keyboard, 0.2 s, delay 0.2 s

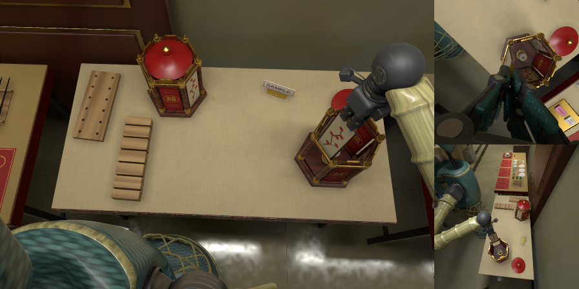R 320 774 348, 0 100 1, 88 0 47, 4. Base. Camera 1252, -1 94 34, 100 1 0

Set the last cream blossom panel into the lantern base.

> f36 x4
